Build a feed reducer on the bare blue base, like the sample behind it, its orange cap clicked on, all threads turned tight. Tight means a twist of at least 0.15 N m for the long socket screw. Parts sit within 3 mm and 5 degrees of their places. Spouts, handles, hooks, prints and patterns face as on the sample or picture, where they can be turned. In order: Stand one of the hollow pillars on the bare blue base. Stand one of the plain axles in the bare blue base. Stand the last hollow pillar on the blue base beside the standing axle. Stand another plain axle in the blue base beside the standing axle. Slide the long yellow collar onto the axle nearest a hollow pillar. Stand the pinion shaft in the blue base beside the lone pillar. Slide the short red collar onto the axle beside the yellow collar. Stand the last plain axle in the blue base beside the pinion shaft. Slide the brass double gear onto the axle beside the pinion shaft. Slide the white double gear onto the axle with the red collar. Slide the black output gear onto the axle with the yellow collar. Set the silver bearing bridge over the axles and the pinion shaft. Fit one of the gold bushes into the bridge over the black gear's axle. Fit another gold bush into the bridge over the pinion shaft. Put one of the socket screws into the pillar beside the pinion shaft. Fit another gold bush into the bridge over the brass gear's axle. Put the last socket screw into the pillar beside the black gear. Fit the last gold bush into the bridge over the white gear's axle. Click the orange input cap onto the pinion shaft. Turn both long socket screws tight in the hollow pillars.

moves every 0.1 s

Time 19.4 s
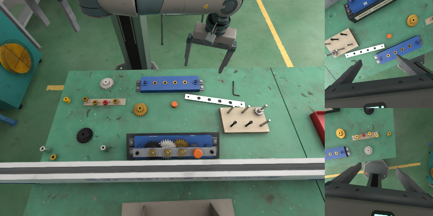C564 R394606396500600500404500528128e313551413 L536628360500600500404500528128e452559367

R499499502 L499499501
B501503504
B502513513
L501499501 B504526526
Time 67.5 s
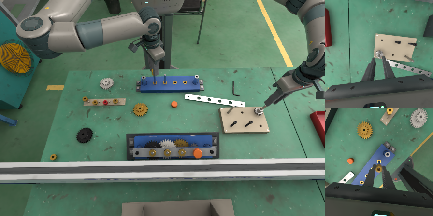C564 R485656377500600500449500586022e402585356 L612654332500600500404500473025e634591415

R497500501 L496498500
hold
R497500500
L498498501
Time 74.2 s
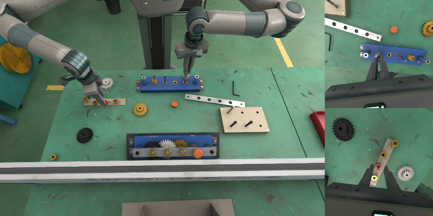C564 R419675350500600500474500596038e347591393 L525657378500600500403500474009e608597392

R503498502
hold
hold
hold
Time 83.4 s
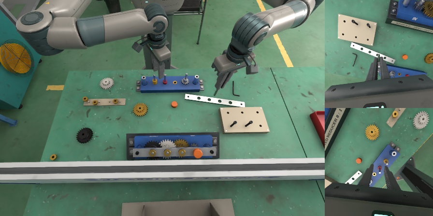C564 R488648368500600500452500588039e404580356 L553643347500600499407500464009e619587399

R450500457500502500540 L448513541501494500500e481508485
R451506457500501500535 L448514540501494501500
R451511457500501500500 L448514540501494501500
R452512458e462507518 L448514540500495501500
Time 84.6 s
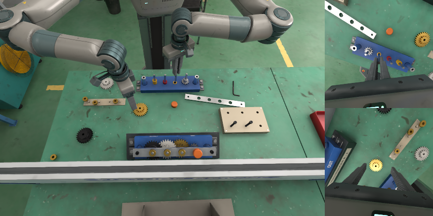C564 R458656339500600500455500589092e377585367 L512658377500600500414500450009e595598385

R501499502
hold
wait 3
R502499501 L502500501
hold
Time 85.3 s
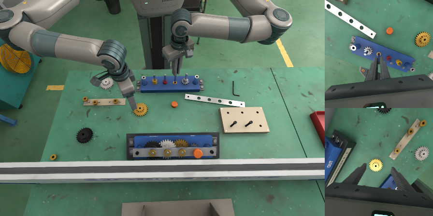C564 R458656340500600500455500589092e377585367 L511658377500600500414500450009e595599384

R502498502
L502499502
hold
R501499501
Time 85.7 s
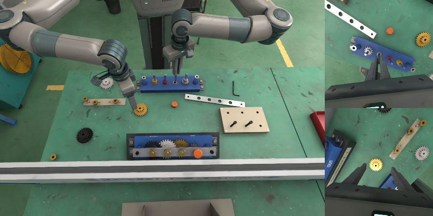C564 R458656340500600500455500589092e378585366 L512658378500600500414500450009e596599385

hold
L500500501
L499501500
L499503500
L499505500
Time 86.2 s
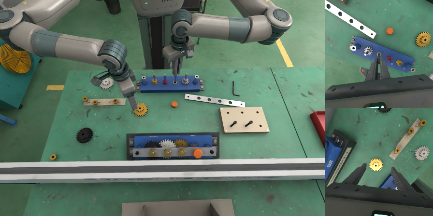C564 R458656340500600500455500589092e378585366 L512659377500600500414500450009e596599385

L500508501
L500510501
L501512501
L501513501
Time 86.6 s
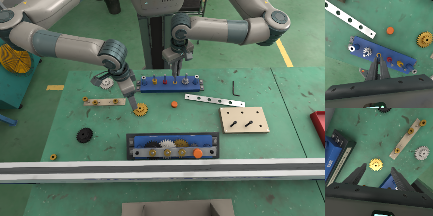C564 R458656340500600500455500589092e378585366 L511662377500600500414500450009e595601385

L501514501
L501513501
L500510502
hold
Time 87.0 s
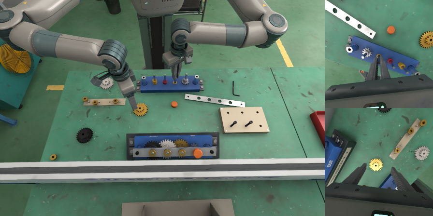C564 R458656340500600500455500589092e378585366 L512667377500600500414500450009e596604386

hold
hold
R504503501 L501500501500500500516
R508508501 L501499501
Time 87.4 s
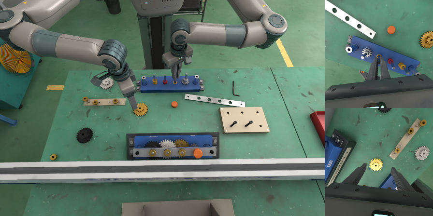C564 R458656340500600500455500589092e378585366 L512667377500600500414500450014e595604386

R514515501 L501490501
R517521501 L501477501500499500500
R517527501 L502460500500495500500
R514530501500501500500 L505449499500490500500
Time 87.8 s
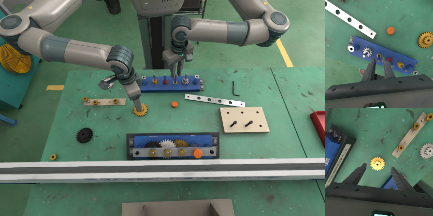C564 R463663340500600500455500589092e382589364 L512662377500600500414500448025e596601385

R510530501 L517448492500484500500
R505527502 L532457485500480500522
R503521501 L546479477500478500500
R502514501 L554501473500477500500
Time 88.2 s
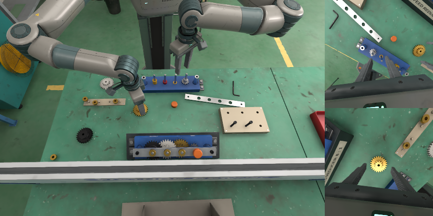C564 R465672340500600501455500589092e385595363 L520647373500600499426500432047e602592387

R501507501 L557521472500477500500
R501503501 L556532472500477500500e539517529
L554537473500477500500e534518528
L553538473500477500500e530518527
